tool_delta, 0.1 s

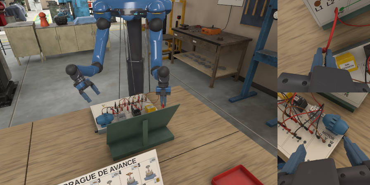R -317 631 1010, 57 79 -23, -37 0 -93, 94. L 153 686 987, 3 98 -20, -98 7 18, 10. Base. Camera 846, -1 51 86, 100 2 0

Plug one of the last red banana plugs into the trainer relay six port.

R500500500500500500500 L531542461488512481490 B500500500
